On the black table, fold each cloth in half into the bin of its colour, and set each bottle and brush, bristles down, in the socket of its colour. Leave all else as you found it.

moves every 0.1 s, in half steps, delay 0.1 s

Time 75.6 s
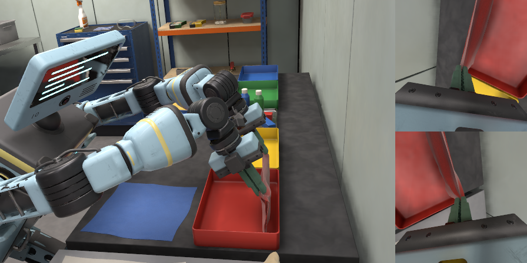C523 R526623441549587491585450484003e433589409 L536621491549587490415550517003e456593549

hold
hold
R500500500
hold
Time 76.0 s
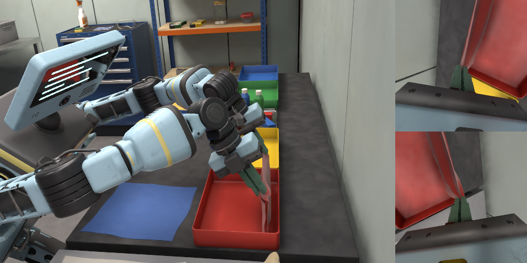C523 R526623441549587491585450484003e433589409 L536621491549587490415550517003e456593549

hold
hold
hold
hold
R500504500 L498504501
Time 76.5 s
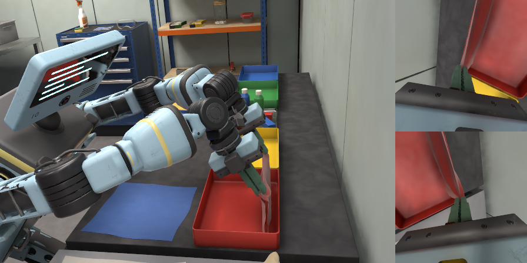C523 R526623441549587491585450484003e433589409 L536621491549587490415550517003e456593549

R498510501 L498510501
R496518499 L496518501
R494522500 L494522502
R490522501 L490522503e504500522
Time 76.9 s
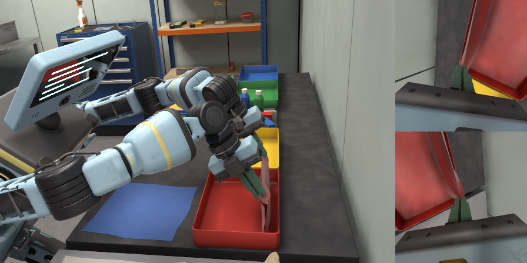C523 R525625441549587491585450484003e433589408 L535624491549587491415550517003e457594551

R484522502501500502500 L485522504501500502500
R478520502499500504500 L477518507501500504500
R474518503499500504500 L473518506501500504500
R472518504502500506500 L473518506501500504500
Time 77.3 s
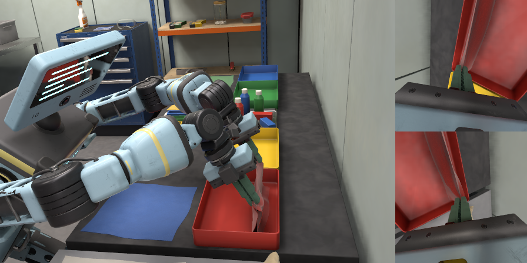C523 R521630442547588491586452484003e431591404 L530629492547588491414548517003e458594557

R472518504502500506500 L473518506502500506500
R474520505500500506500 L474520505502500508500
R476522505500500506500 L476522505502500506500
R476522505502500506500 L477522507502500506500
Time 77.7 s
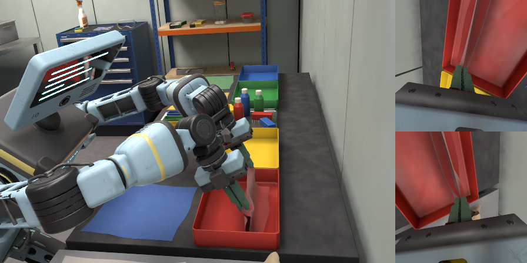C523 R515634443544589492588455483003e430592402 L525633493544590492412545517003e459595560

R476522505502500506500 L477522507500500506500
R476522503500502506500 L476522505500500508500
R476522503500502508500 L476520505502500508500
R476522505502500508500e496498495 L476520505502500506500
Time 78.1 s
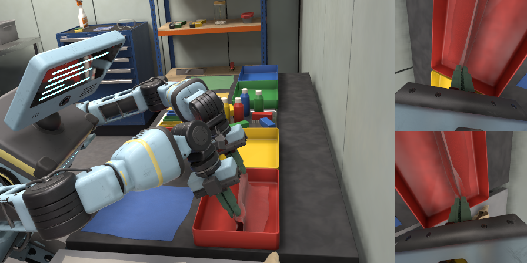C523 R510639444540591492590459483003e429593399 L520638494539592492410540517003e460597564

R476522505502500506500 L474522505502500506500
R476522505502500506500 L475522507502500508500e501502510
R476524503500500508500 L476522505502500508500e500502508
R478522502501500510500 L478522504502500508500e500504508
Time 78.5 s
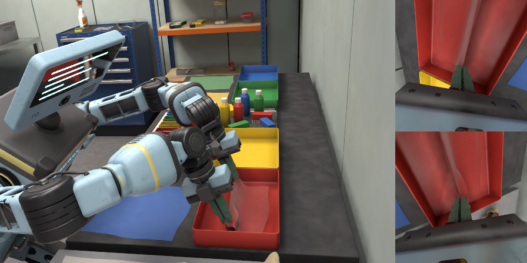C523 R505644445535593494592464482003e428594397 L515642495535594493408535518003e460598567

R478522504501500510500 L476524505503500510500
R480520504503500510500 L479520506503498510500
R482518503503500510500 L483516505501500510500
R486512502 L486512502500500508500
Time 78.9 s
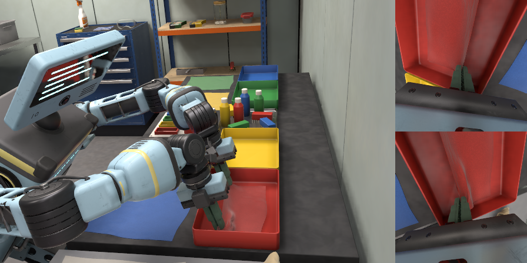C523 R500649446527596495594472482003e428596396 L509647496528596494406528518003e460600568

R490510501499500504500 L490510503
L494506502502500501500
hold
R500500500
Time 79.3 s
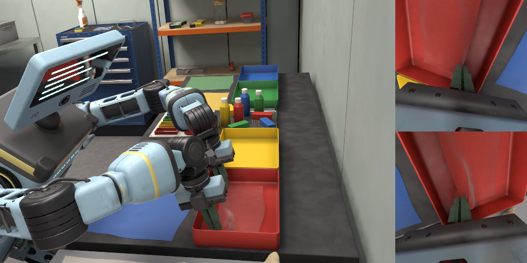C523 R499650447526597495595474482003e428596396 L508649496526597495405526519003e461600568

hold
R500500500500500500521 L501498502500500500521
hold
hold
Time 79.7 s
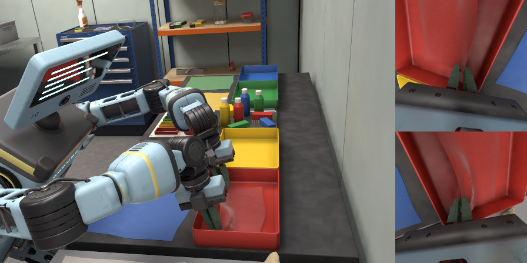C523 R499650446526597495595474482012e428596396 L508649497526597495405526518018e461600568

L499500498
hold
hold
hold
R498490501501500502500 L500490500501500502500
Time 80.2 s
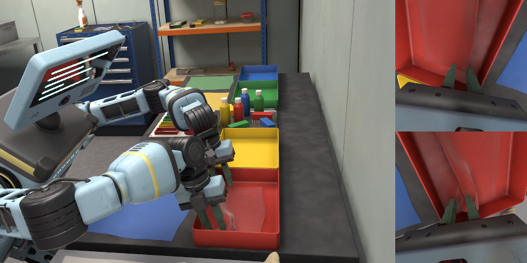C523 R499650447526597495595474482024e428596396 L508648497526597495405526519024e461600568

R496478501502500506500 L498478501500500506500
R494464502502500508500 L494464502500500508500
R492454502501500510500 L492456502503500510500
R490448503501500512500 L490450501503500512500
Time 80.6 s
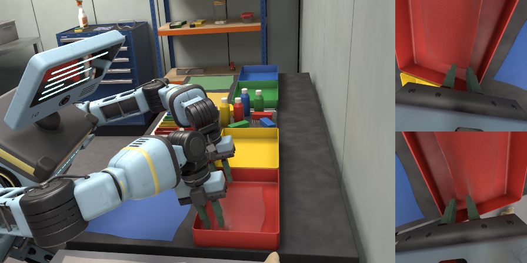C523 R498646447522597496596478482024e428595397 L508644497522597495404522519024e460599567

R488450501501500512500 L488450501503500512500
R488452501503500512500 L488452501503500512500
R486454502503500510500 L486452502503500512500e489472482
R488462501500500508500 L488462503500500508500
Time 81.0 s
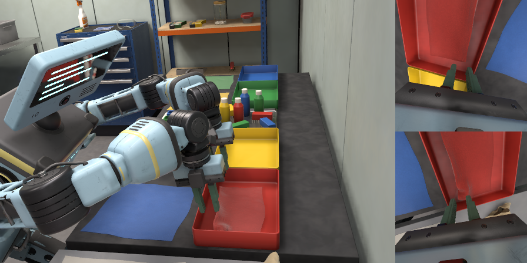C523 R495633447512599498597487481024e429589401 L505632497512599498403513519024e458592562

R490472503500500506500 L492472502502500506500
R497486503501500504500 L496488501501500504500
hold
hold
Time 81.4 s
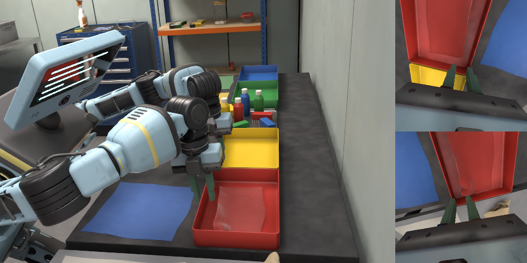C523 R494628448509600498598491481024e429588402 L503627498508600498402509519024e457591560

hold
R490502501501500502518 L492502502500500500518
R480504502501502502500 L483502505501500502500
R468506505501504502500 L471504506501502504500
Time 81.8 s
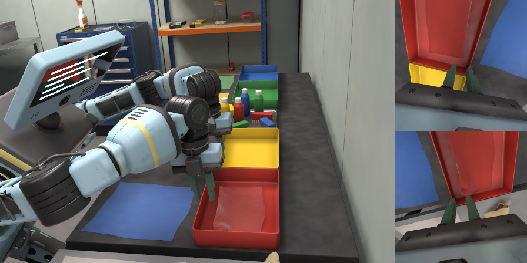C523 R493628448508600499598492481029e429588402 L502627498508600498402509519026e457591561

R458506508501504504500 L462506507501504504500
R449510510502504506500e484496480 L453510509502506506500
R443512512502506506500e482492480 L447512511502506506500
R443514510500506506500 L447514511502504506500
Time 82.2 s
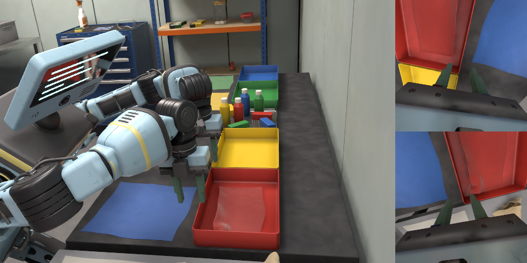C523 R482630450505600499597495478042e424587396 L493629500505600499403505523042e458591568

R443514510502504508500 L446514509502504508500e497498528
R443516510502504506500 L446516509502504506500
R441516511501504504500 L446514509499504504500
R437518514 L441516511
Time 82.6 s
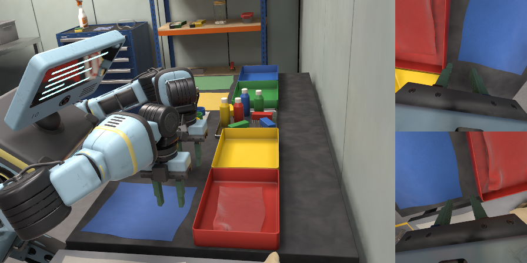C523 R469633452501600500597499474042e421588391 L481632502501600500403501526042e458592574

R433520513 L437518512
R433520513 L437520512
R433522513 L439522511e497500519
R437524512e491516484 L443524510
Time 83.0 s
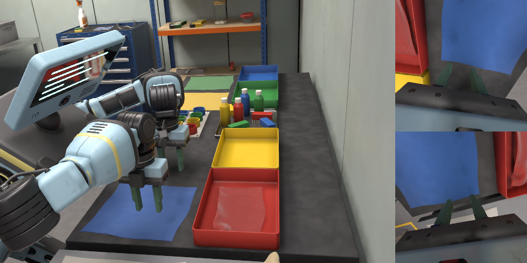C523 R455638455501600500596499474042e417589387 L467636504500600500404500526042e458593580

R443526510e496522487 L447526511
R457532508 L458530508
R469534507 L471532506
R482536503 L484534502
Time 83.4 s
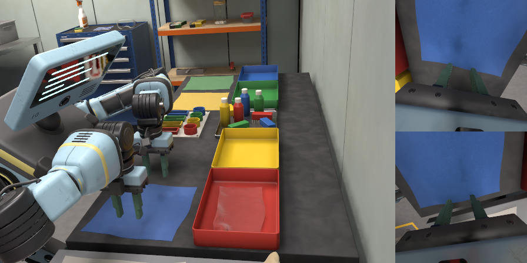C523 R444643457501600500596499474042e417592385 L458642506500600500403500526042e458594583

R494534502 L494534500
R500530500 L500532500
R502524499 L500524500
R500518500 L500518500
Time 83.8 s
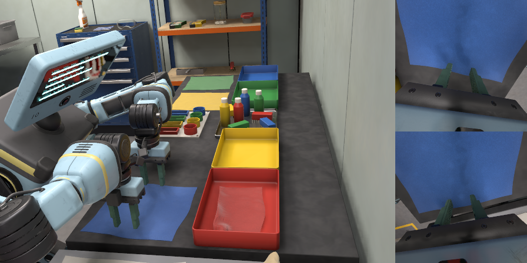C523 R442651457500600500596500474042e417596384 L456650507500600500404500526042e459599583

R500512500 L500512500
R500510500 L500508500
R500508500 L500508500
hold
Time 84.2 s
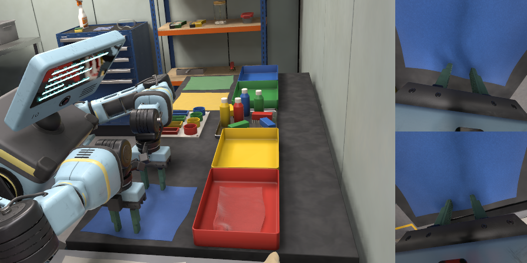C523 R442653457500600500596500474042e418597384 L455652507500600500403500526042e459600583

hold
R502506499500500500497 L500504500500500500497
hold
L502504499500500500497
